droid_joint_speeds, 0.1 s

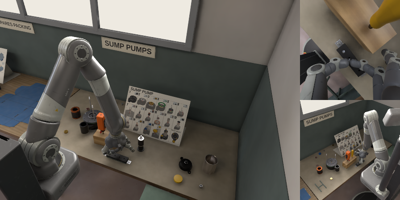R joints 7 33 -21 139 66 26 -63, 396 -119 51, 12 14 -98, 77 -63 0, 1, tips 0 -14 158, 30 99 174, 0 10 160, -30 100 174. Torso joints 786. Base. Camera -296 -571 1029, 76 28 -59, 37 -93 4

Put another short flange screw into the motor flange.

[-0.69, -0.62, -0.68, 0.04, -1.34, 0.42, 1.21, 1.00, 0.000, 0.000, 0.000, 0.000, 0.000, 0.000, 0.000, 0.000, 0.000, 0.000, 0.000, 0.000, 0.000, 0.000, 0.000, 0.00]
